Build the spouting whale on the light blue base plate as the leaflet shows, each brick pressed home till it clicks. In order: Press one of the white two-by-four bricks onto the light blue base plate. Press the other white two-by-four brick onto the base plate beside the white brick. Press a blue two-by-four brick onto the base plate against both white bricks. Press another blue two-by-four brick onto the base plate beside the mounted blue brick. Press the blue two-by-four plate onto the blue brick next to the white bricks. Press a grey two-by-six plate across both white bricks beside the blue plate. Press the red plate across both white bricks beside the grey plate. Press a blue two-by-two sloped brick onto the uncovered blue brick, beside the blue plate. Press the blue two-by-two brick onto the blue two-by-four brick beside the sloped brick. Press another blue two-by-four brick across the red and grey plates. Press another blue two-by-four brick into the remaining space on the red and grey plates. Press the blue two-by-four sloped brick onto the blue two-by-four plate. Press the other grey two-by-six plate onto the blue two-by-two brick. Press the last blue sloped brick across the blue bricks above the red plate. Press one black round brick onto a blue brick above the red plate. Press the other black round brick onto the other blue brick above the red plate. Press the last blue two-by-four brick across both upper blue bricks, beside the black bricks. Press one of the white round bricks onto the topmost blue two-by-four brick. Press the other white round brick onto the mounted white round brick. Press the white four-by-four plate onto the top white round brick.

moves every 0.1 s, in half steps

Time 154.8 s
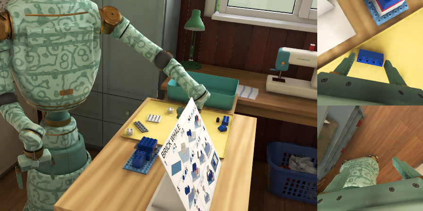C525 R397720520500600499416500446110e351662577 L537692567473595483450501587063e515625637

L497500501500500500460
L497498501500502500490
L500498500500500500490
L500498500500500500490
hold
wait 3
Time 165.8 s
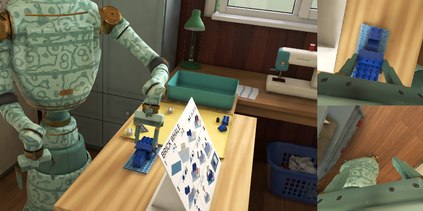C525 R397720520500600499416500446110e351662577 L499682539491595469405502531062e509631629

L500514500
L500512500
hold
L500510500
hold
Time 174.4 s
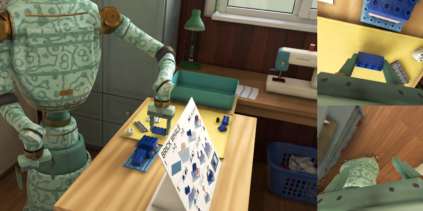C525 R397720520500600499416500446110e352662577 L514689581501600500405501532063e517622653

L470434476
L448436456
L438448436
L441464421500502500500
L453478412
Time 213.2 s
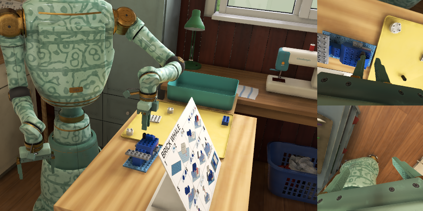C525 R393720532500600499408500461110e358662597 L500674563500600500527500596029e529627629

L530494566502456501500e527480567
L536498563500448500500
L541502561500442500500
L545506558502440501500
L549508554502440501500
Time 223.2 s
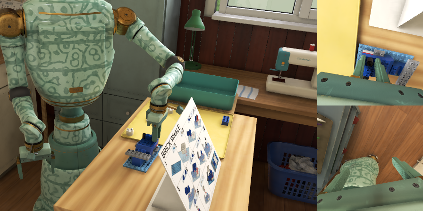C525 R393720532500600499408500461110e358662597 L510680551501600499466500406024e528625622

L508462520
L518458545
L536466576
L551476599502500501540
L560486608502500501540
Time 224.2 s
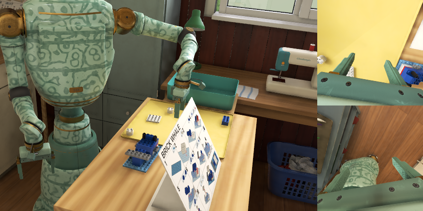C525 R393720532500600499408500461110e358662597 L537670593500600499467499406077e541599664

L592504580
L598506573500498500500
L603510567500498500500
L607512562
L609516554501498498500
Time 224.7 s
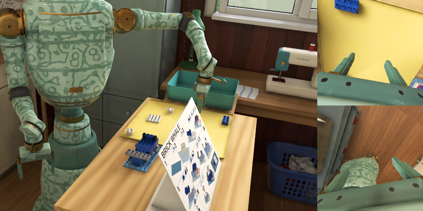C525 R393720532500600499408500461110e358662597 L564673612500600499469499405077e540585672

L610520548501498498500
L609526541500498500500
L605532532
L584538524501498498500
L557540515
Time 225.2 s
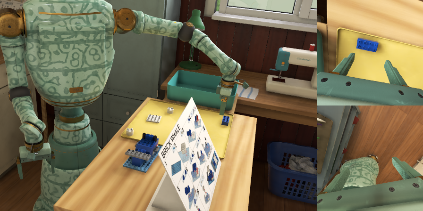C525 R393720532500600499408500461110e358662597 L592680623499600499471499404077e541598666

L530532506
L511522501
L503512499
hold
hold
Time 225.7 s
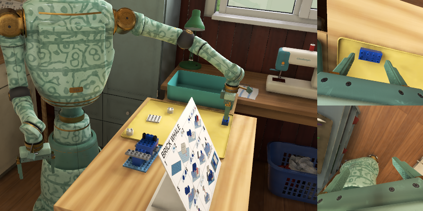C525 R393720532500600499408500461110e358662597 L597686624500600500472500404077e540604661

hold
L498512499
L498524499500498500500
L498532499
L498532499
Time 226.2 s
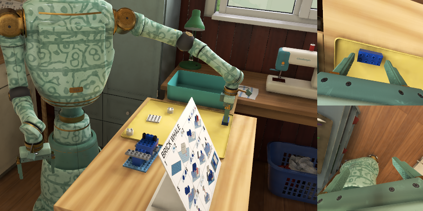C525 R393720532500600499408500461110e358662597 L596690624500600500472500404077e540607659

L499524502
L499514502
L500506500
hold
hold
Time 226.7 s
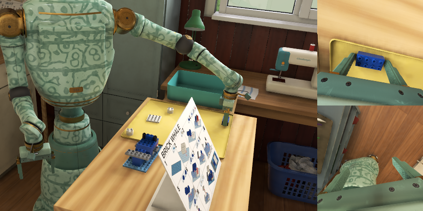C525 R393720532500600499408500461110e358662597 L596694624500600500472500404077e539610658

L499500502500500500460
L499500502500500500460
L500498500500500500460
L500498500500500500490
L498500499500500500490
L498500499500500500490
hold
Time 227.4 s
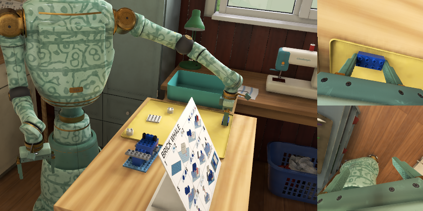C525 R393720532500600499408500461110e358662597 L596694624500600500472500404063e539610658

hold
hold
L499498502
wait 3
L500484500
L498468499
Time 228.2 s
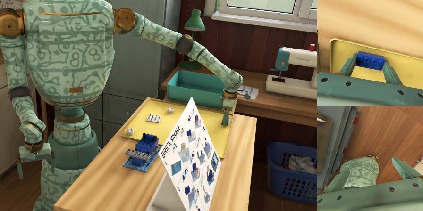C525 R393720532500600499408500461110e358662597 L596693624500600500472500404063e539609658

L487448500
L469438500500502500500
L432438497500510500500
L397448496499518502500
L376458489501528503500
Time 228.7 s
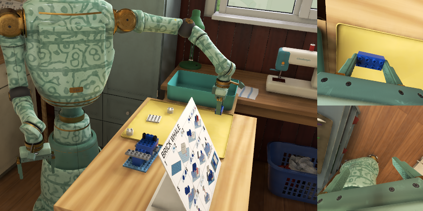C525 R393720533500600499408500461110e358662597 L583679623502600500466500406063e540589671

L372466483501538503500
L375474473501544503500
L377478465500548504500
L379482455501552503500
L381484447499552502500
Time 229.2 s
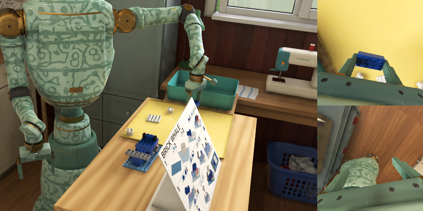C525 R393720532500600499408500461110e358662597 L553672616501600500435501424063e539576674

L386486437499552502500
L395488428499552502500
L405492417499550502500e505622453
L411494409500550500500e498630428
L420496400500552500500e489620401
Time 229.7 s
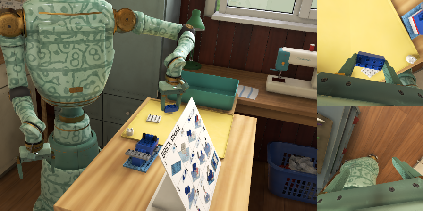C525 R393720533500600499408500461110e358662597 L522669594500600500405500468063e540602664

L427498395500552500500
L436502390500550500500
L444506387500550500500
L452510385498546499500
L461514389498542499500
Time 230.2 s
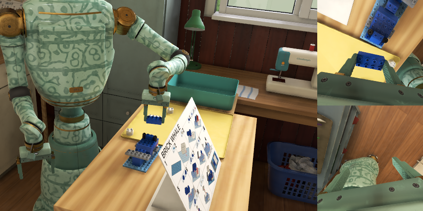C525 R393720532500600499408500461110e358662597 L506670564500600501401500514063e532622631

L470518407498534499500
L480520432497524501500e458528441
L491520460497514501500
L497520483500508500500
L500512496
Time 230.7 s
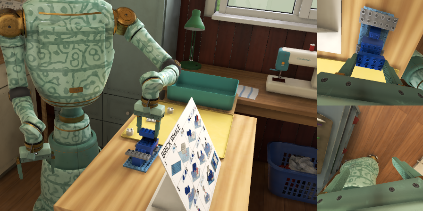C525 R393720532500600499408500461110e358662597 L501674547500600501406500535063e523628616

hold
hold
hold
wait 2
L501500503
hold
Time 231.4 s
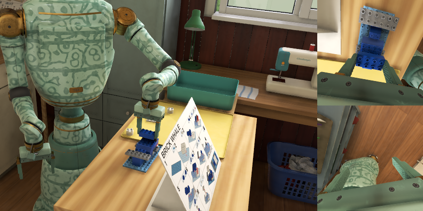C525 R393720532500600499408500461110e358662597 L502675547500600501406500535063e523629616

hold
hold
L500506500498500499500
L500516500
L499522502
L499522502500498500500
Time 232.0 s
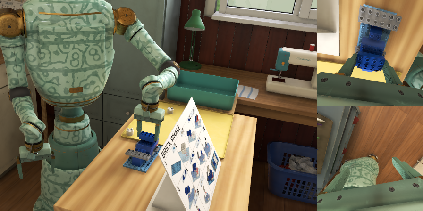C525 R393720532500600499408500461110e358662597 L502679547500600500406500535063e522630617

L501516503
L501510503
L501506503
L499506502
L500504500
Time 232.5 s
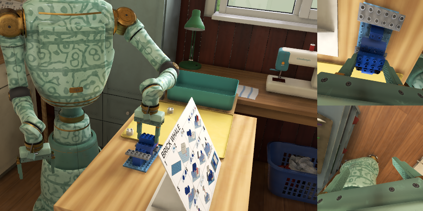C525 R393720532500600499408500461110e358662597 L502681548500600500406500534063e521631618

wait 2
L499502502
L497502501
hold
L497504501
L499508502
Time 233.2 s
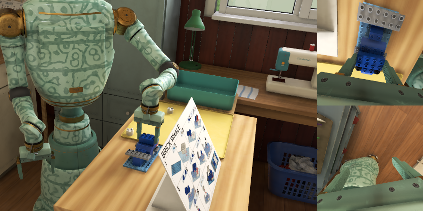C525 R393720532500600499408500461110e358662597 L502681548500600500406500534063e521631618

L499518502
L499524502
L499530502
L499530502
L499524502
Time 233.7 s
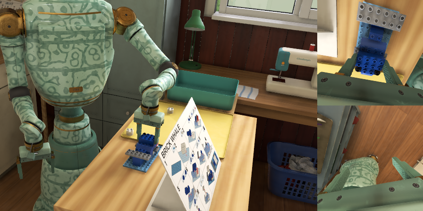C525 R392720533500600499408500461110e358662597 L502682548500600500406501534063e521632618

L499516502
L499508502
L499502502
L499496502
hold
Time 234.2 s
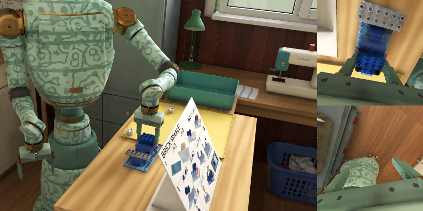C525 R393720532500600499408500461110e358663597 L502682548500600500406500534063e521632618

hold
hold
hold
L500500500500500500510
hold
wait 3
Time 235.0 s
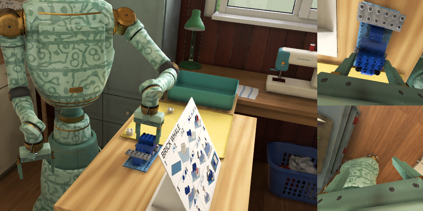C525 R393720532500600499408500461110e358662597 L502682548500600500406500534073e521632618

L499488502
L499474502
L493456510
L486446524
L471456555500496500500e524484528
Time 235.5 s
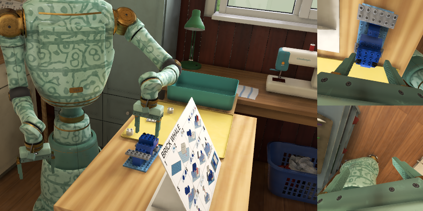C525 R393720532500600499408500461110e358662597 L500674550500600500406501534073e524628618

L455474581500492500472
L446496594500488500500
L445514598502484501500
L448534590502482501500e504516555
L455548581502482501500e492528552
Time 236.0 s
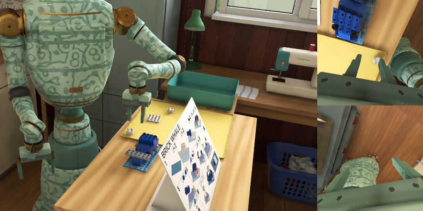C525 R393720532500600499408500461110e358662597 L488673571501600499403501524045e529628632

L466554559502484501500
L479552537502488501500
L489538517502492501500
L497522505
L499510502
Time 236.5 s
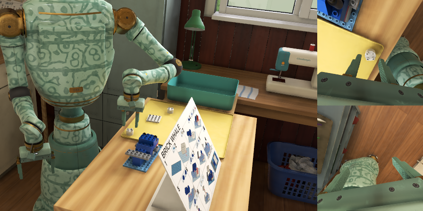C525 R393720532500600499408500461110e358662597 L482685582501600500401501513045e526633639

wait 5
L498500499
hold
hold
L500498500
hold
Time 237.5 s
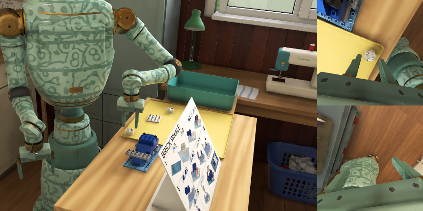C525 R393720532500600499408500461110e358662597 L481686582500600500401500513045e526634639

L500502500
L500512500
L500522500
L500526500
L500524500
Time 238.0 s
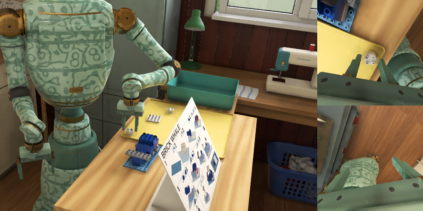C525 R393720532500600499408500461110e358662597 L481690582500600500401500513045e525635640

L500518500497500501500
L500512500
hold
hold
L500500500
L500500500500500500460
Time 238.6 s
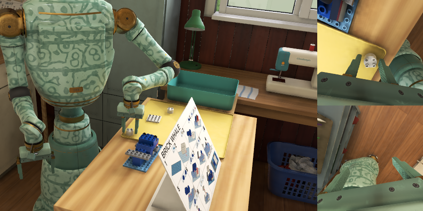C525 R393720532500600499408500461110e358662597 L482693582500600499401500513045e524636641

L499500502500500500460
L499500502500500500469
hold
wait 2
L500486500
L500472500
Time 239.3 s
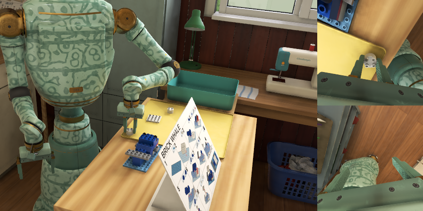C525 R393720532500600499408500461110e358662597 L482693582500600499401500513030e524636641

L501452498
L502434496
L509418482500506500500
L520408465502512501500e521458454
L531414446503520499500
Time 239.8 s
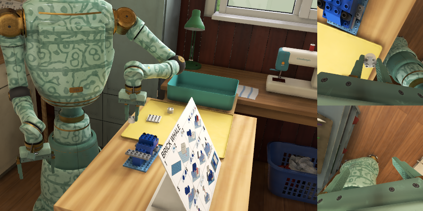C525 R393720532500600499408500461110e358662597 L484673578500600499401500517030e530628634

L539430430500528500500
L546454418500532500500
L551474411500534500500e486496448
L551502411498532499500e473518455
L547526419498530499500e463530462
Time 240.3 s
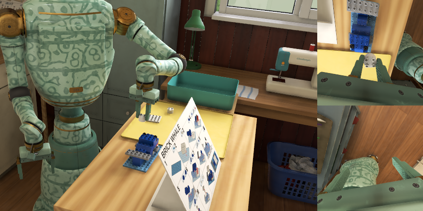C525 R393720532500600499408500461110e358662597 L496663556499600500411499545030e528623620

L533544443496524498500
L519550467496518498500
L509542487498512499500
L504526496498506499500
L500514500
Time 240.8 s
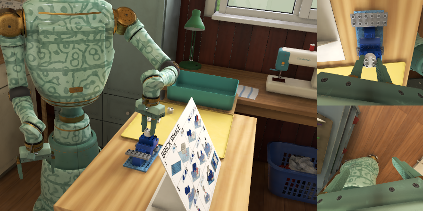C525 R393720532500600499408500461110e358662597 L502673547499600499418500558030e521630617

hold
hold
hold
L501504503
L500508504
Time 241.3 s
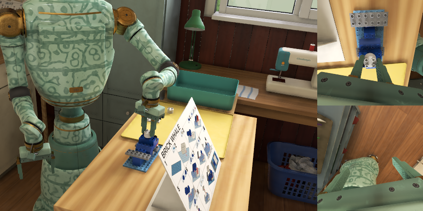C525 R393720532500600499408500461110e358662597 L502674547500600499418500558030e521631617

L500510504
L499508502501500498500
L500504500
hold
hold
L500510500
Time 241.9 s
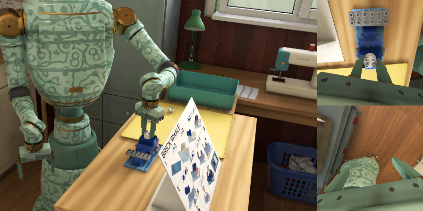C525 R393720532500600499408500461110e358662597 L502675548500600500418500558030e521632617

L500516500
L500522500
L500524500
L500526500
L500524500
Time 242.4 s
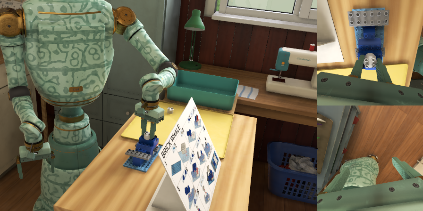C525 R392720533500600499408500461110e358662597 L502676548500600499418501558030e520632617

L499516502
L499508502
L500502500
L500496500
hold
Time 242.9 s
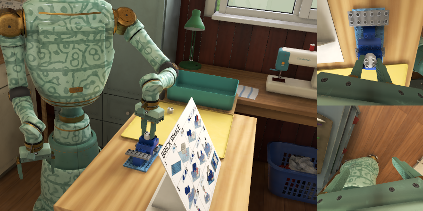C525 R393720532500600499408500461110e358662597 L502676548500600500418501558030e521632617

hold
hold
L499498502
L499500502500500500510
L500502500
hold
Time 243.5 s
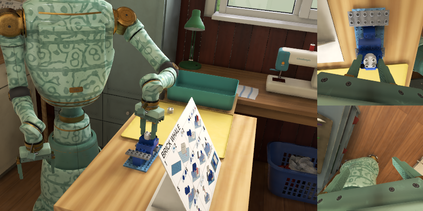C525 R393720532500600499408500461110e358662597 L502676548500600500418500558040e520632617

hold
L499496502
L499486502
L500472504
L505462521
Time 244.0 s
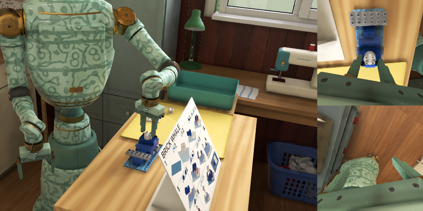C525 R393720532500600499408500461110e358662597 L502672549500600500418501558040e522630617

L513460545
L522468576e542480568
L530480602502498501505e545480594
L534490615502494501500e543474611
L533496617502492501500
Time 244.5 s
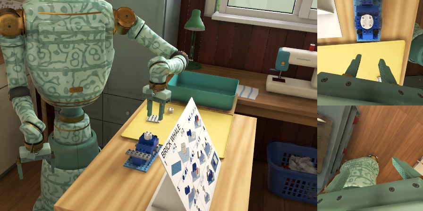C525 R393720532500600499408500461110e358662597 L509666572500600499417501555045e532624637

L533500617502492501500
L535504618502490501500
L535508618502490501500
L533510617500490500500
L531512612500492500500
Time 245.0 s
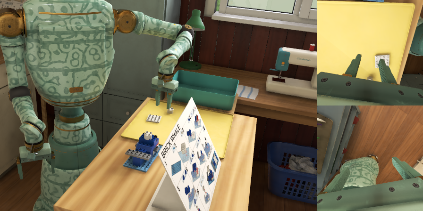C525 R393720533500600499408500461110e358662597 L518668604500600499412500547045e539600669

L530514606500494500500
L531518605502492501500
L533524608500490500500
L534532606500490500500
L529540599500490500500
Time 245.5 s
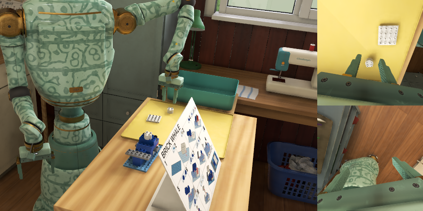C525 R393720532500600499408500461110e358662597 L526676633500600500409501541045e536560671

L522546578500492500500
L514546552500494500500
L506538528
L502524510
L501512503
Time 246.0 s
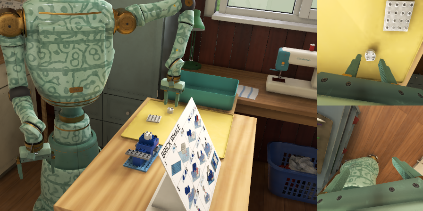C525 R393720532500600499408500461110e358662597 L529685643500600499407500538045e537564673

hold
hold
hold
L498510499
L496524498502500501500
L498532499
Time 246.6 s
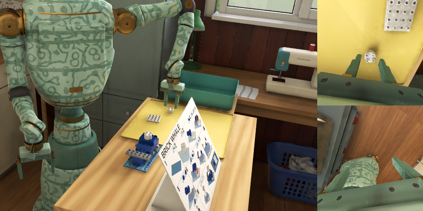C525 R393720532500600499408500461110e358662597 L528688643500600500407500538045e538568673

L501532498
L500524500
L500514500
hold
hold
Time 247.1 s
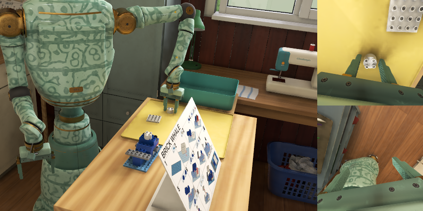C525 R393720532500600499408500461110e358662597 L529694642500600500407500538045e539574674

L500500500500500500460
L500500500500500500460
L500500500500500500460
hold
hold
hold
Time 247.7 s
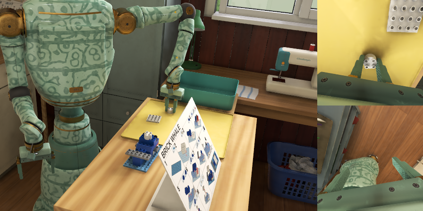C525 R393720532500600499408500461110e358662597 L529694642500600500407500538030e539574674

L499484502
L498468499
L495448493
L494434481
L485428450e489454495
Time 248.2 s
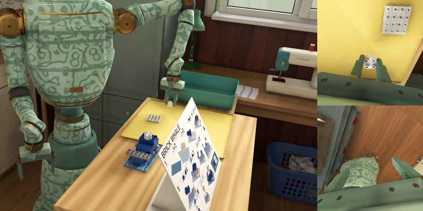C525 R393720532500600499408500461110e358662597 L528683640500600500407500538030e537564672

L476430419500502500500e496482496
L469442400500506500500
L467456392499508502500
L468468394499508502500
L469474400500508500500
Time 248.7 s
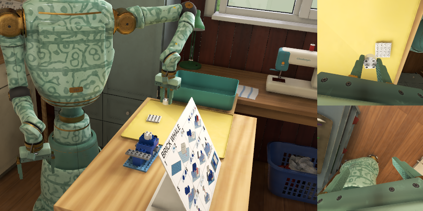C525 R393720532500600499408500461110e358662597 L520668612500600501410500543030e539572671

L472478403500506500500e500698491
L472482399498506499500e485702454
L469486388498510499500e481660408
L465488382498512499500e482608379
L464488379498510499500
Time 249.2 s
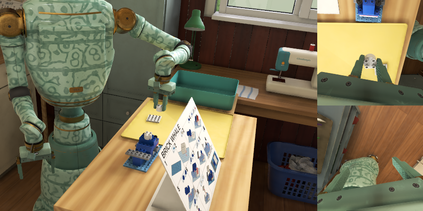C525 R393720532500600499408500461110e358662597 L512664583499600500413499550030e537616654

L464494379500510500500
L465500382500510500500
L465506386498508499500
L470512398498506499500e452528404
L477520421498506499500
